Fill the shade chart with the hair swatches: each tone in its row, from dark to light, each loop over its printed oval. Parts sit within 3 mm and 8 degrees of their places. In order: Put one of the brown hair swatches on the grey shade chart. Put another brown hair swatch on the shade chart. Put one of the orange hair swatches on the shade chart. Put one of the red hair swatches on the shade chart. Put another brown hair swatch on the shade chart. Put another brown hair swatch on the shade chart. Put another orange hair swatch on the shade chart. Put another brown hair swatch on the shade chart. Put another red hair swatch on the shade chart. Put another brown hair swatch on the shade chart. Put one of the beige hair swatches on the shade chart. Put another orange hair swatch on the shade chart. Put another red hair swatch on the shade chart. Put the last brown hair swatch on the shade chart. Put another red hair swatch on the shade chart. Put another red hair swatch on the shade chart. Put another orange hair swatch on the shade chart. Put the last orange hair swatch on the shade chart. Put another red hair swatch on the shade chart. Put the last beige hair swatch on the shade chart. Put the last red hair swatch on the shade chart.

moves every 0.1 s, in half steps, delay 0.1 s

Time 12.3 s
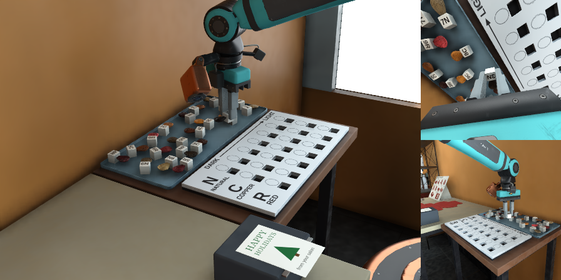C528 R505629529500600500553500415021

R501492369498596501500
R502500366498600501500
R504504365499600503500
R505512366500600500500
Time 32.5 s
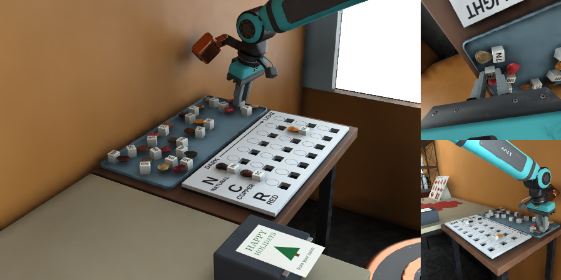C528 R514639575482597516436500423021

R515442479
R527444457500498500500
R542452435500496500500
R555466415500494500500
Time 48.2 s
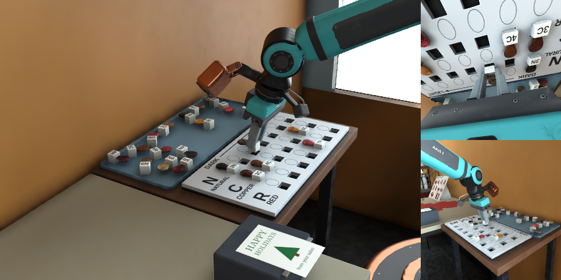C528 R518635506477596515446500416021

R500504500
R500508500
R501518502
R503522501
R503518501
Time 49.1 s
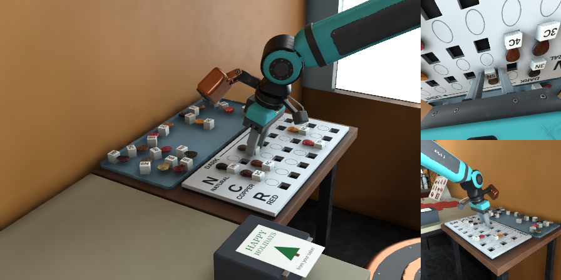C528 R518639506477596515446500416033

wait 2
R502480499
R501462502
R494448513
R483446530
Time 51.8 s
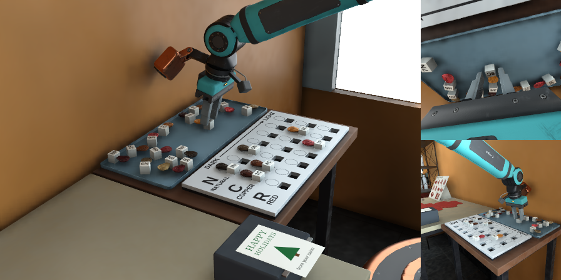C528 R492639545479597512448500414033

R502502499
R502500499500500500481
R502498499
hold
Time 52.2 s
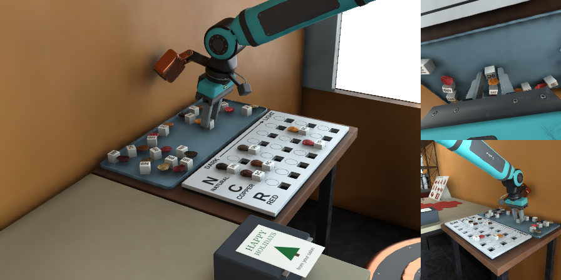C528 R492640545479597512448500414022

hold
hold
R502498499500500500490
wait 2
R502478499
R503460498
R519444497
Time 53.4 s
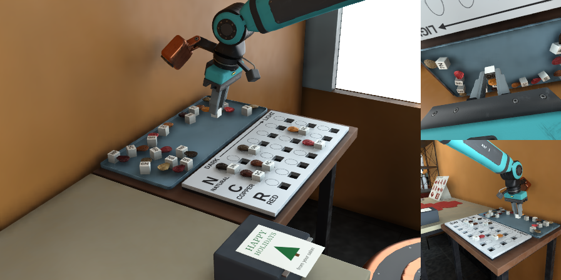C528 R501630544479597512449500414021

R644486484
R653494483
R655498482502502499500
R656504481502502499500
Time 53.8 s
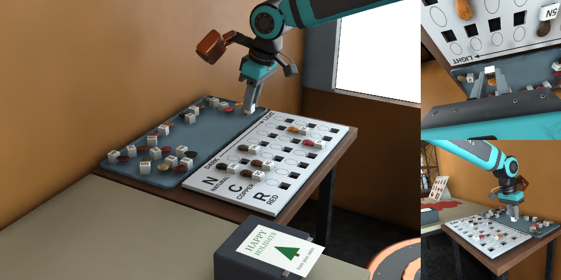C528 R524628542479597512448500415021

R655510482
R644518484499502498500
R628526485499502498500
R600532489
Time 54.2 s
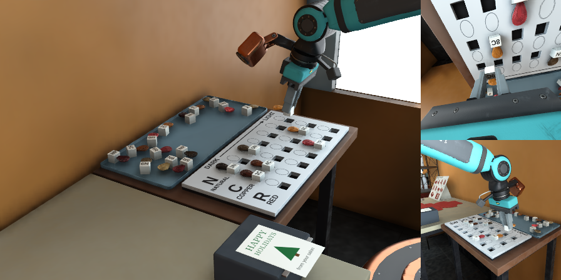C528 R547631540479597513447500415021

R573534491
R543526494502502499500
hold
hold
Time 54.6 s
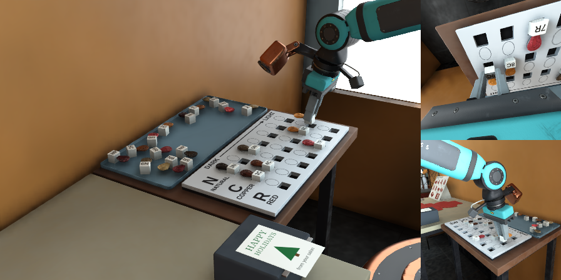C528 R556635538480597513446500416021

hold
hold
R503502501
R503508501
R503516501
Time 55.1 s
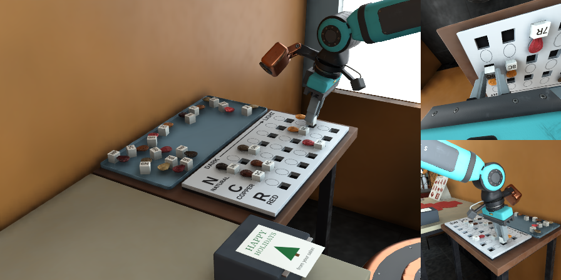C528 R556636538480597513446500416021

R501522502
R501518502
R503512501498500501512
R502504499
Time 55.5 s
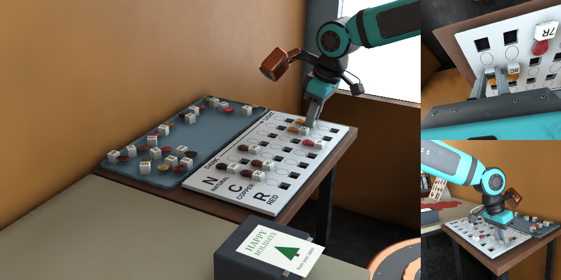C528 R556639539480597513446500416033

hold
hold
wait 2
R502480499
R500460500500502500500
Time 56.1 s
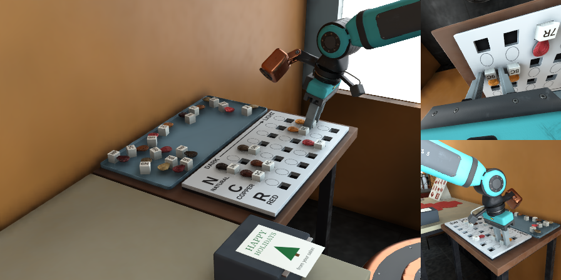C528 R556639539480597513446499416033

R492446505499514498500
R479444516498530497500
R459460529496556493500
R440476540493580493500
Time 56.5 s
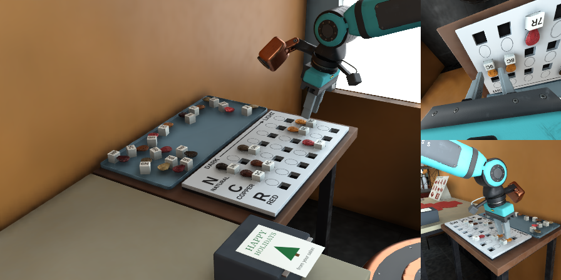C528 R554631540483598514435500424033

R425490550490600492500
R415496557486612493500
R412498559485620495500
R410498560483622496500
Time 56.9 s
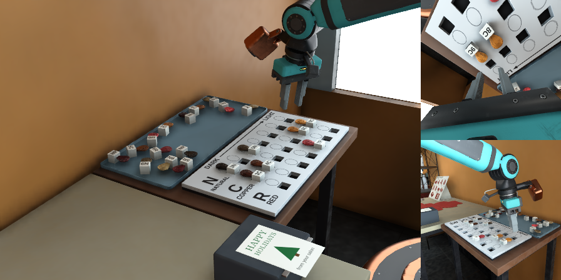C528 R541630549495599513404499472033

R410498560485624498500
R410500560484622501500
R415506557486614504500
R425514550489602505500
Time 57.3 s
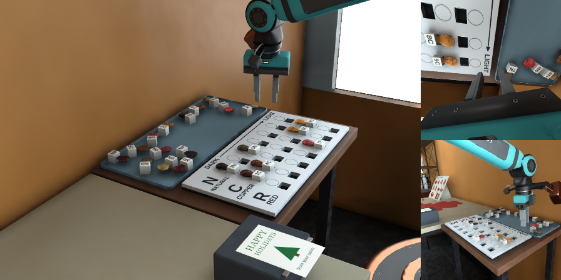C528 R527630558502600505407500537033

R442522539492580505500
R460528526493558504500
R476522515497534502500
hold
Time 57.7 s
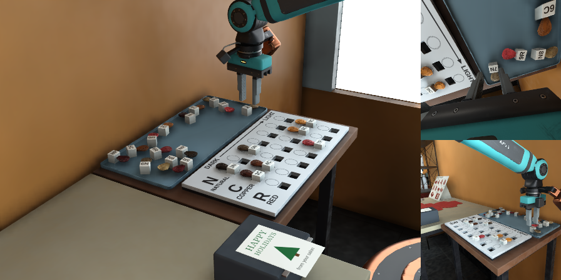C528 R519634564500600500427500569033

hold
hold
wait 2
R499510498501502502500
R499524498
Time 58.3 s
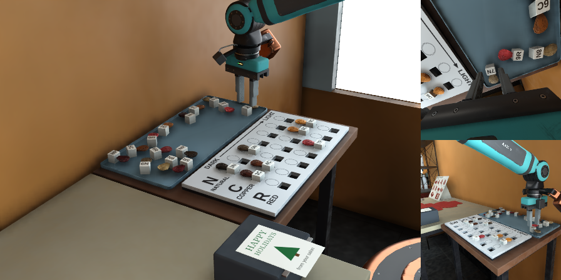C528 R518635564500600500429500571033

R498530497
R499526498500502500500
hold
hold
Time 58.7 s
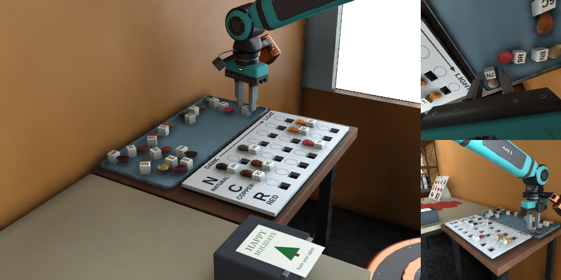C528 R518640564500600500430500572033

hold
R501498497500500500481
hold
hold
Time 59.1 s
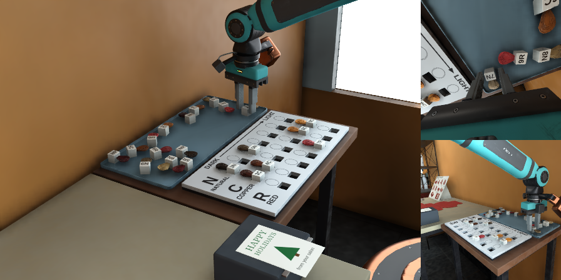C528 R518640564500600500430500572021

hold
hold
R502498499
R502498499500500500490
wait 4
R501480497
R502462496501498502500
R506444487501486502500
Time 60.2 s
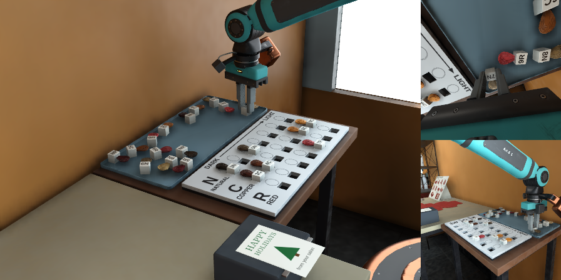C528 R518639564500600500430500572021

R510440475501470502500
R517444456500444500500
R522456438500420500500
R528470425500400500500
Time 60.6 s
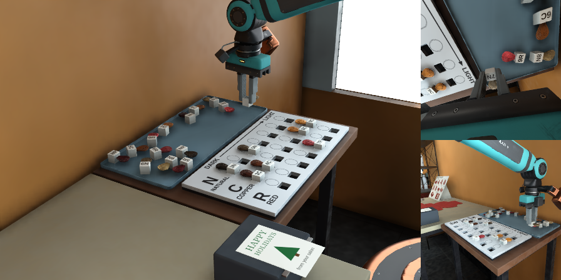C528 R519631560500600500418500557021

R531482414500386500500
R535492409500380500500
R535498406500376500500
R535504406500376500500
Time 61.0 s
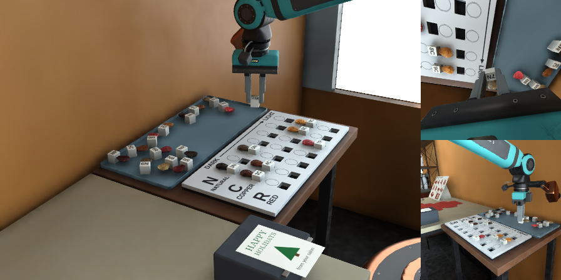C528 R524628547500600500400500499021

R533510407500376500500
R532520413499384498500
R530528424499396498500
R523534440497420499500
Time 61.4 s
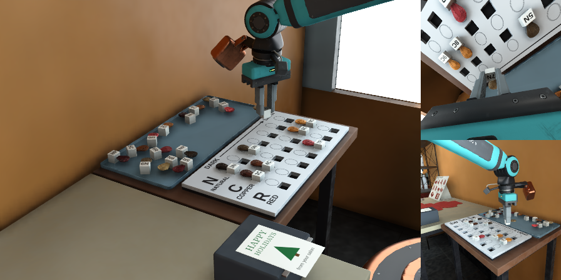C528 R529630533500600501422501438021

R518534458498444501500
R510524475498468501500
R506512487
hold
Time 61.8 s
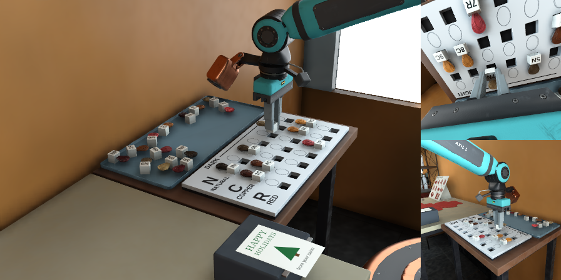C528 R531635526500600500445500417021

R502500499500498500500
R502498499
hold
R502498499
R502502499
R502508499
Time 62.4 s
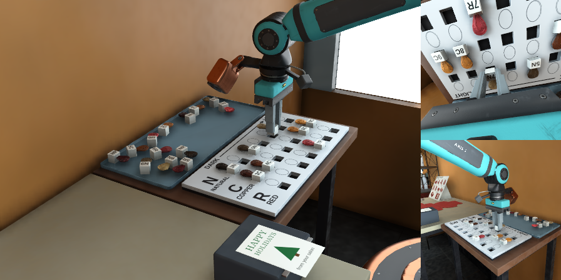C528 R531636526500600500446500416021

R502516499
R502522499
R502518499
R502512499500498500512
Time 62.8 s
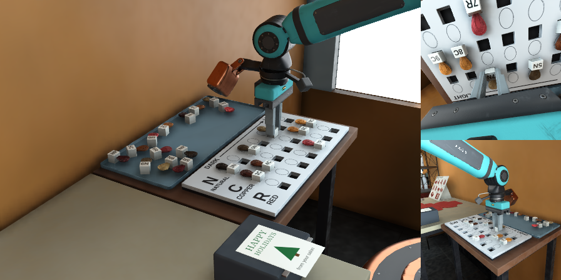C528 R531639526500600500446500416021

hold
hold
hold
hold
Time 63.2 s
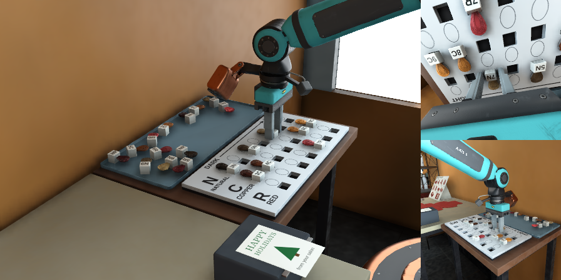C528 R531640526500600500447500415033

hold
R502480499
R498460501501500502500
R488444508503502505500
R472442516506506510500
R444456531512510519500
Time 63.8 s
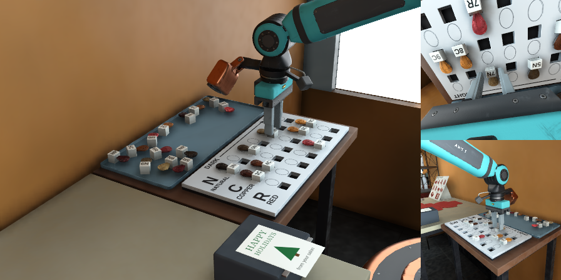C528 R530634527499600501446500416033

R421474543517512527500
R401488556522514534500
R388494562525516539500
R381496566528516539500
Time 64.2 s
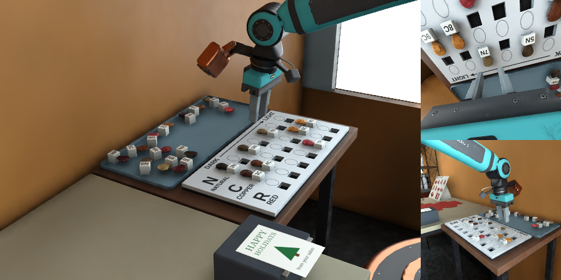C528 R518630534486598510441500420033

R378496569529518541500
R378498569530518540500
R378498569530518540500
R385498562531516537500
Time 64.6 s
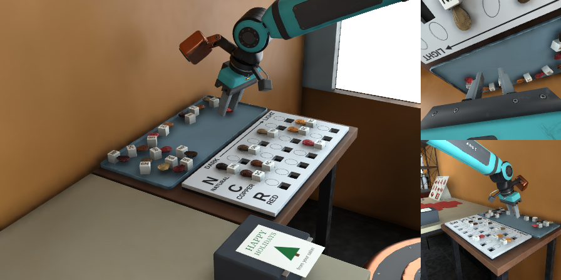C528 R499630545468591527433498426033

R395500555528514532500
R418510543522510527500
R443520529516508518500
R468520516
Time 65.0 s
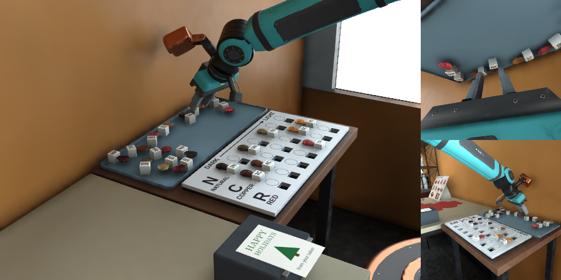C528 R483631553456580542428497431033

R485510507506502506500
hold
hold
hold
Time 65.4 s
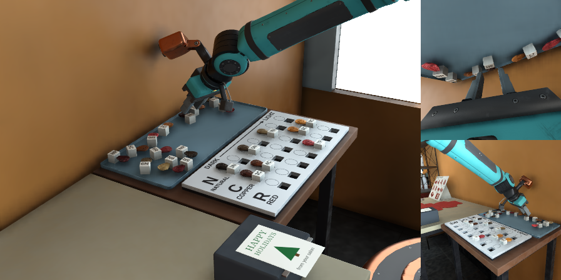C528 R480633555454577545427497432033

hold
R500512500500504500500
R502526499500506500500
R502532499500506500500
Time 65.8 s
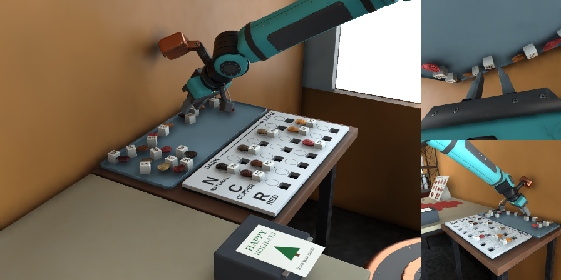C528 R480635555455577546426497433033

R502526499
R502514499
hold
R502502499
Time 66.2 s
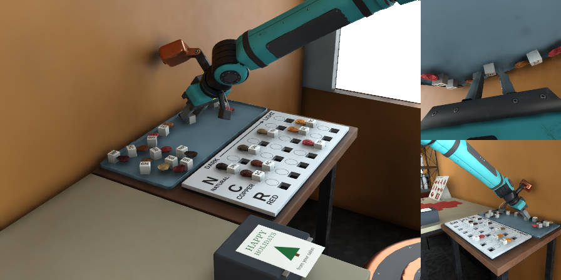C528 R480639555456577547425497434033

R502500499500500500481
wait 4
R502498499500500500490
hold
hold
R502480499
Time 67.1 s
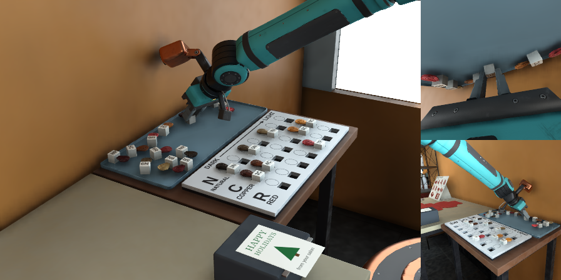C528 R480639555456577546425497434021

R502462496
R509444485
R520440468500498500500
R538450440500494500500
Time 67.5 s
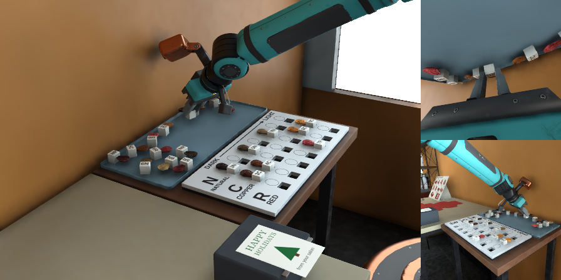C528 R481632553456577546425497434021

R552464414500492500500
R564480393502490499500
R572490378502488499500
R576496373502488499500
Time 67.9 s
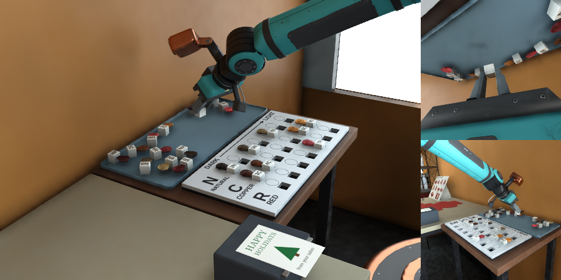C528 R490628538454576545428498430021

R576498371500488500500
R576498371499488498500
R578500369499488498500
R578500369499486498500
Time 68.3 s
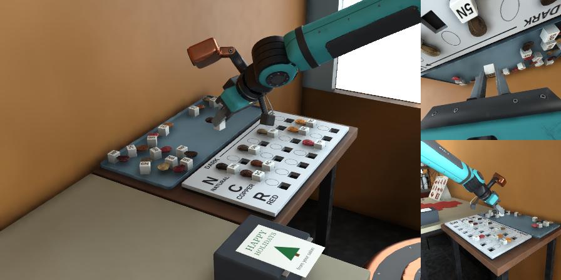C528 R502628518451576542433498426021

R579500371499486498500
R578500369499486498500
R578500369499488498500
R578500369499488498500
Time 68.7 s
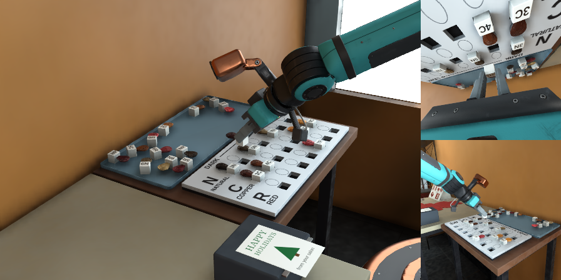C528 R514628497449576539439499421021

R577502372501488497500
R573512380499488498500
R564524393500488500500
R550532416
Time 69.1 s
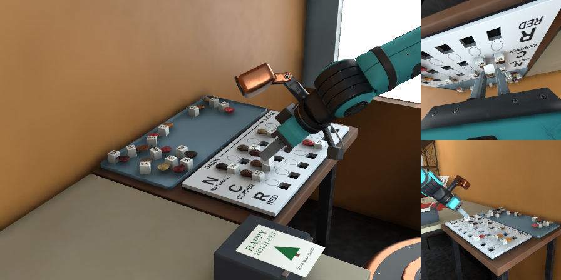C528 R525630478447576537444500417021

R537534439499494498500
R521526463499496498500
hold
R505504492
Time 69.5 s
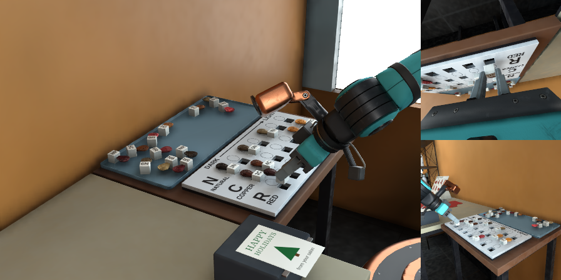C528 R530634470446576535446500416021

hold
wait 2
R502504499498500501500
R500510500497500502500
R500518500
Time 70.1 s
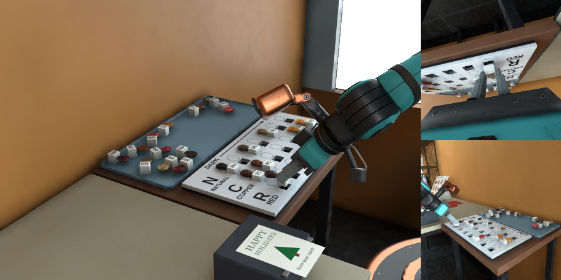C528 R530635470446577534446500416021

R500522500
R502518499
hold
hold
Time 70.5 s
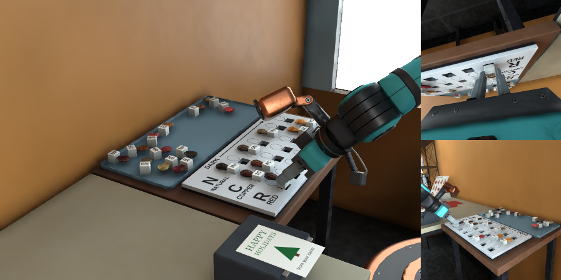C528 R530636470444575534446498416021

hold
hold
R498504501
R498494501
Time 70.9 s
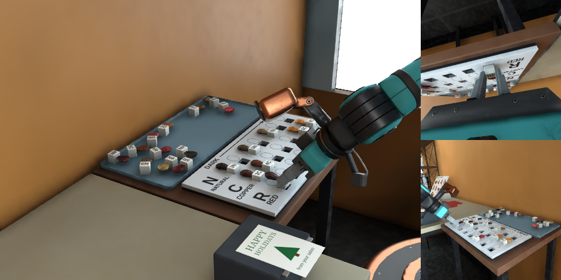C528 R530636470444575534446498416021

R498490501
hold
hold
hold
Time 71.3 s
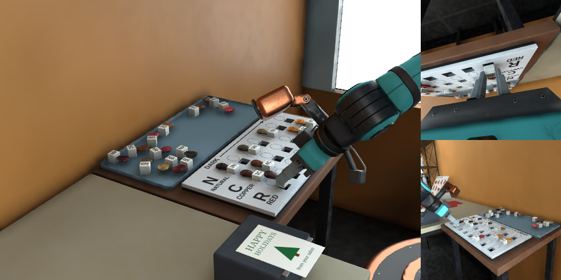C528 R530635470445577533446498416021

hold
hold
R501498502498500497500
R499502503497500495500
R499512503497500495500
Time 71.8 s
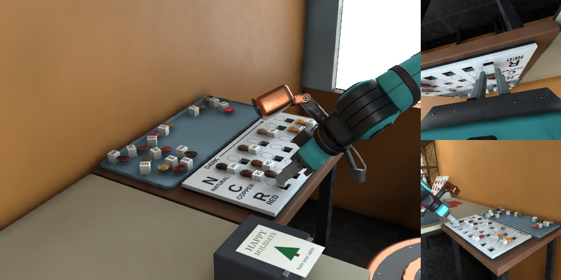C528 R529635470446578533446498416021

R498520501
R500518500499500498500
hold
hold
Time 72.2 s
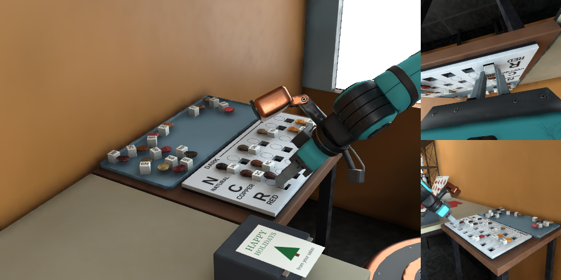C528 R529636470446578533446498416021

hold
R500504500
R500494500
R500490500
hold
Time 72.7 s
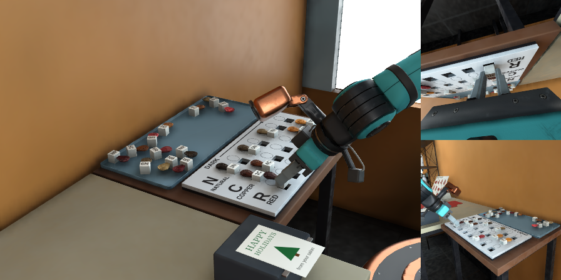C528 R529636470447579532446498416021

hold
hold
hold
hold
R503498498499500498500
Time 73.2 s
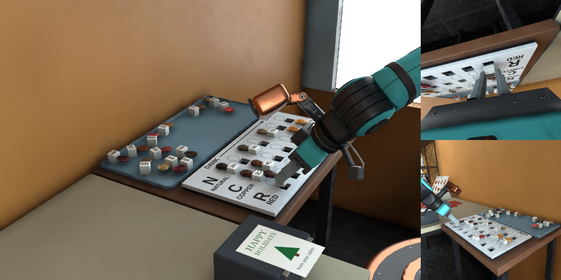C528 R529635470447579532446498416021

R503502498495500496500
R503512498
R504520500
R504518500
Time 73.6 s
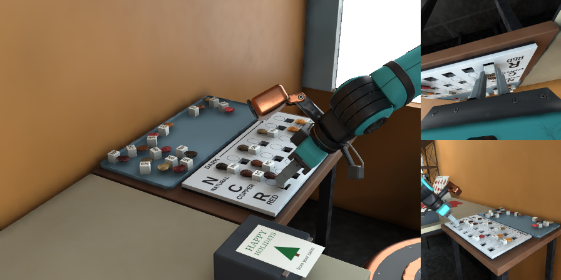C528 R529636470449580531446498416021

hold
hold
R503516501
hold
